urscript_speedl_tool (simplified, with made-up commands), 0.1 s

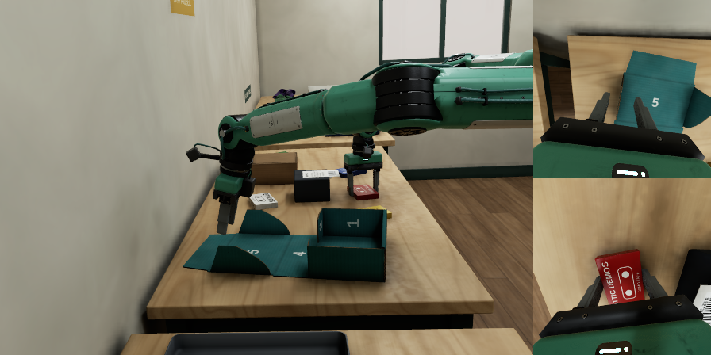R 281 500 1610, 0 100 0, -99 0 -15, 69. L -109 394 1081, -22 97 9, 23 -4 97, 45. Base. Camera 1316, -1 26 96, 100 5 0

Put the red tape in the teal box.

right: speedl(in_tool([-0.001, 0.000, -0.040, 0.00, 0.00, 0.00]), a=5)
right: rq_move(108)
left: speedl(in_tool([0.000, 0.000, 0.000, 0.00, 0.00, 0.00]), a=5)
left: rq_move(150)
set_base([0.000, 0.000, 0.00])
